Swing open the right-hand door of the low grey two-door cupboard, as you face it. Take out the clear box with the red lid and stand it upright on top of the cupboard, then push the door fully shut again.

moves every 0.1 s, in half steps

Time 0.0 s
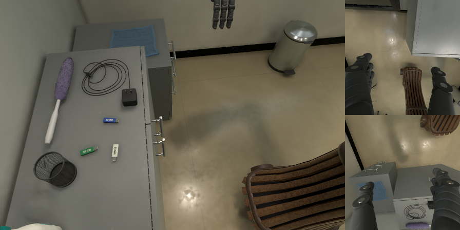C560 R540611419500600500508500400126t500425645i523574647m500574647r477574647e617524442 L483612223500600500492500600126t500576645i523426647m500426647r477426647e567570230

Rt500501500i500499500m500499500r500499500
R497502499496502501500t500509500i500491500m500491500r500491500
R494506496491506504500t500512500i500488500m500488500r500488500
R487516488481514507500t500511500i500489500m500489500r500489500
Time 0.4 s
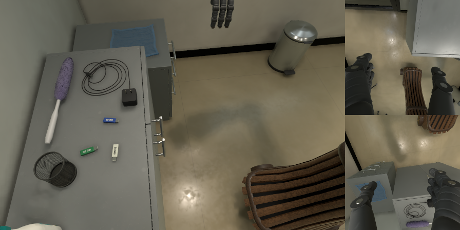C560 R538612418498600495505495400112t500434646i523564647m500564647r477564647e617524442 L483613223500600500492500600126t500576645i523426647m500426647r477426647e567570230

R480526482469524510500t500509499i500490499m500490499r500490499
R475536473456534513500t500507499i500489499m500489499r500489499
R473544468448542515500t500506500i500489500m500489500r500489500
R474548465446546516500t500506500i500488500m500488500r500488500
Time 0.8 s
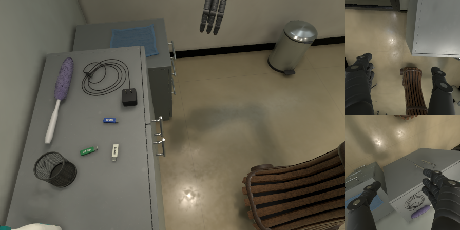C560 R533621411483592464480461410093t500441645i523552647m500552647r477552647e621533442 L483612223500600500492500600126t500576645i523426647m500426647r477426647e567570230

R474546465446548516500t500507500i500487500m500487500r500487500 L502498499
R477544468446552514500t500508500i500488500m500488500r500488500
R480544471447554514500t500509500i500488500m500488500r500488500
R483542472451556512500t500510500i500488500m500488500r500488500
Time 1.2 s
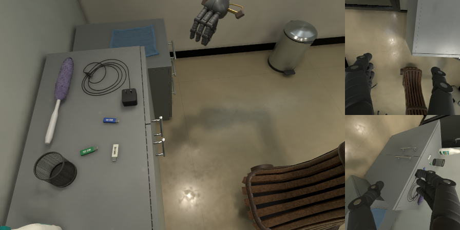C560 R527630403454568443456427447071t500449645i523538647m500538647r477538647e629551437 L483612223500600500492500600126t500576645i523426647m500426647r477426647e567570230

R485540472452556510500t500510500i500488500m500488500r500488500
R485540472452556510500t500511500i500494500m500494500r500494500
R484540470454558509500t500510500i500495500m500495500r500495500
R485542467455560506500t500511500i500496500m500496500r500496500
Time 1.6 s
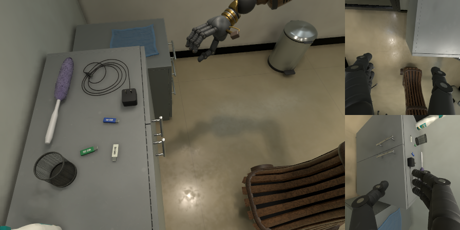C560 R523639397426544450449414499051t500460645i523529647m500529647r477529647e640569427 L483612223500600500492500600126t500576645i523426647m500426647r477426647e567570230

R486542463456560504500t500512500
R482544460460560502500t500505500i500499500m500499500r500499500
R479548457465560498500t500507498i500495499m500495499r500495499
R479548457473556495500t500505499i500499500m500499500r500499500
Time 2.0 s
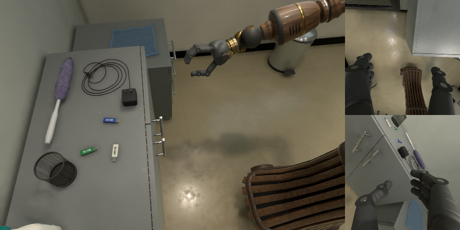C560 R518649389408533477460421546039t500469645i523525646m500525646r477525646e647588406 L483612223500600500492500600126t500576645i523426647m500426647r477426647e567570230

R482544460480548493500t500508498i500497499m500497499r500497499
R482540464486540490500t500514497i500494499m500494499r500494499
R483540466489536489500t500502500i500500501m500500501r500500501
R481546462485538482500t500498501i500503501m500503501r500503501
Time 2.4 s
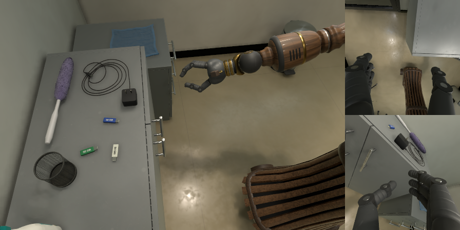C560 R514659381408539503472430565027t500477643i523522646m500522646r477522646e646600385 L483612223500600500492500600126t500576645i523426647m500426647r477426647e567570230

R480554454480542476500
R481566443472542470500
R485572437459538466500
R483574434450532465500
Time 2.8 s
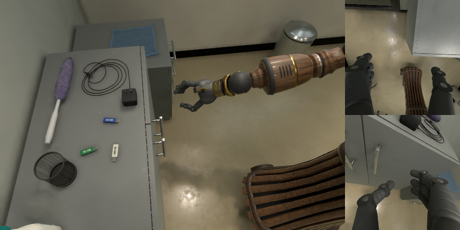C560 R510675368423562515482456588035t500473645i523526647m500526647r477526647e636606365 L483612223500600500492500600126t500576645i523426647m500426647r477426647e567570230

R481574432447524467500
R472564438450518470500
R462550446458516475500
R454534458470512484500
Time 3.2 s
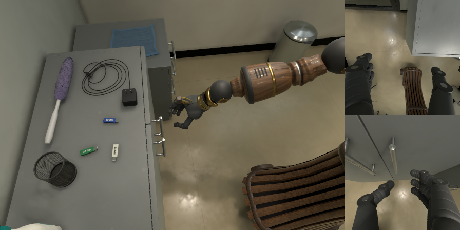C560 R503688355439579500490492599036t500473645i523526647m500526647r477526647e619606359 L483612223500600500492500600126t500576645i523426647m500426647r477426647e567570230

R453522471481506490500
R455512483489504493500
R460506492494502496500
R466502496
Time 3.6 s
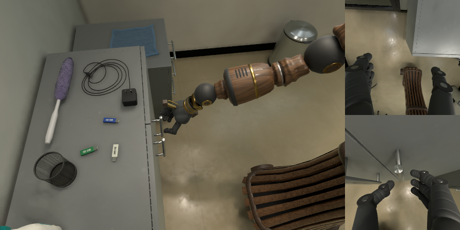C560 R494691351442582496492500600036t500473645i523526647m500526647r477526647e604603356 L483612223500600500492500600126t500576645i523426647m500426647r477426647e567570230

R473500497
R484498498
R493498498500500500500
hold
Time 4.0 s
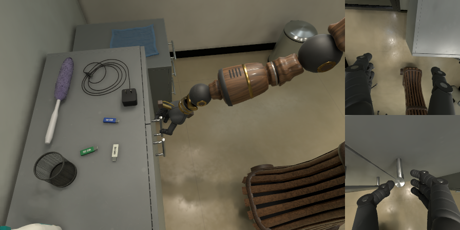C560 R490691350443582496492500600036t500473645i523526647m500526647r477526647e599602356 L483612223500600500492500600126t500576645i523426647m500426647r477426647e567570230

hold
Ri500499500m500499500r500499500
Rt500504500i500494500m500494500r500494500
hold
Rt500504500
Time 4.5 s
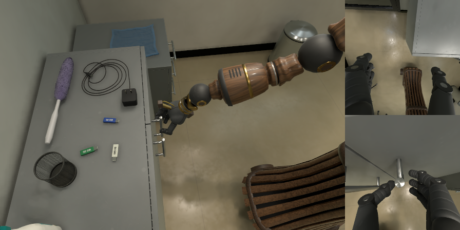C560 R490691350442582496492500600028t500475645i523521647m500521647r477521647e599602356 L483612223500600500492500600126t500576645i523426647m500426647r477426647e567570230

Rt500504500i500494500m500494500r500494500
R500500500t500504500i500494500m500494500r500494500
Rt500504501
Rt500504501i500494500m500494500r500494500
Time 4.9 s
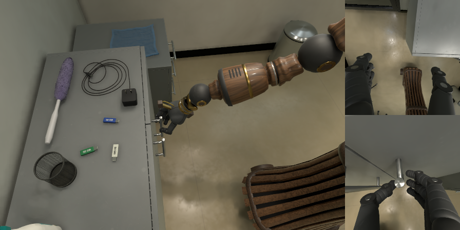C560 R490691350442582496492500600019t500479645i523516647m500516647r477516647e599601356 L483612223500600500492500600126t500576645i523426647m500426647r477426647e567570230

R500498500t500505500i500494500m500494500r500494500
Rt500506500i500494500m500494500r500494500
Rt500506500i500494500m500494500r500494500
Rt500506500i500494500m500499500r500494500
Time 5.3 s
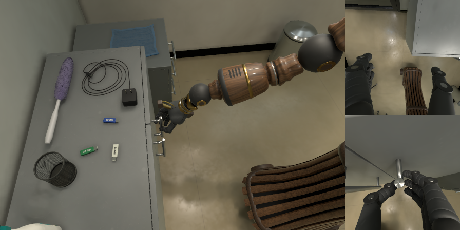C560 R490691350442582496492500600009t500484645i523509647m500511648r477509647e599601356 L483612223500600500492500600126t500576645i523426647m500426647r477426647e567570230

Rt500503500i500494500m500500499r500494500
Rt500510496i500495498m500492497r500495498
Rt500518490i500492495m500486494r500492495
Rt500525486i500490494m500483493r500490494
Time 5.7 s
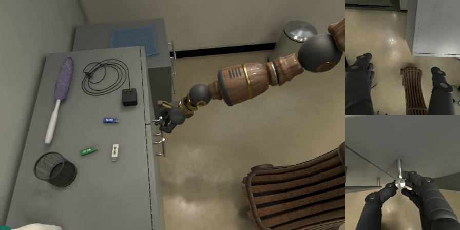C560 R490691350442582496492500600006t500488644i523502644m500511647r477502644e599601356 L483612223500600500492500600126t500576645i523426647m500426647r477426647e567570230

Rt500523487
Ri500494497m500481492r500494497
Ri500497499m500480492r500497499
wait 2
Rm500479491
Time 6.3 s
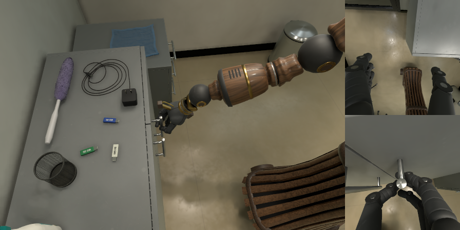C560 R490691350442582496492500600005t500489644i523494641m500512647r477494641e598601355 L483612223500600500492500600126t500576645i523426647m500426647r477426647e567570230

hold
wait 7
R508498505
R518498508500498500500
R533498513500496500500
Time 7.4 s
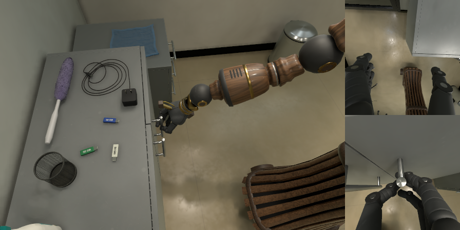C560 R491691350442581495491500600006t500489644i523494641m500513648r477494641e600602356 L483613223500600500492500600126t500576645i523426647m500426647r477426647e567570230

R550500519499494498500
R568500528499492498500t500521489m500477490
R572498532500490500500
R578500541500488500500
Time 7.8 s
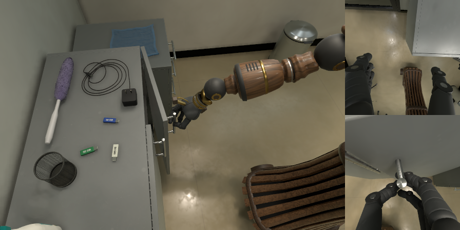C560 R506691355443582491485500599005t500490643i523494641m500513648r477494641e613605361 L484612223500600500492500600126t500576645i523426647m500426647r477426647e567570230

R582500546500486500500
R583500554500486500500
R580500559500488500500
R578500564500488500500
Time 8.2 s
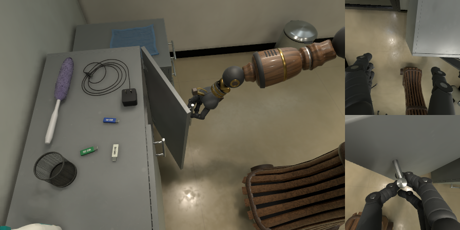C560 R524691366445582486475500597005t500490643i523494641m500513648r477494641e631605372 L483612223500600500492500600126t500576645i523426647m500426647r477426647e567570230

R573500568500486500500
R568500572500486500500t500519490m500476488
R563500576500488500500
R558500580500488500500
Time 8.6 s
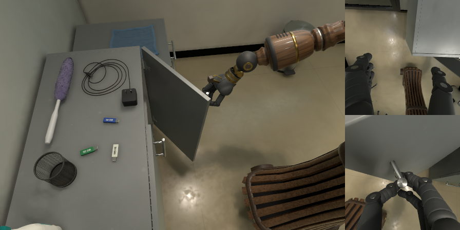C560 R539691381446582480465500594005t500490643i523494641m500513648r477494641e643600387 L483612223500600500492500600126t500576645i523426647m500426647r477426647e567570230

R554500584500488500500
R549500588500488500500
R545500590500488500500
R539500592500488500500
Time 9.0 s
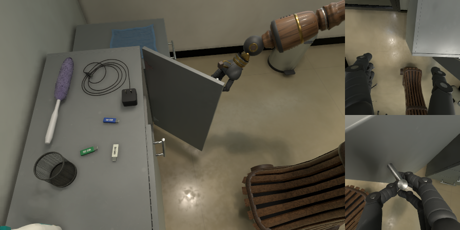C560 R551691399449582475456500590004t500491643i523494641m500513648r477494641e647591402 L483612223500600500492500600126t500576645i523426647m500426647r477426647e567570230

R534500594500488500500
R528500596500488500500t500518492m500475488
R522500597500488500500
R517500594500490500500
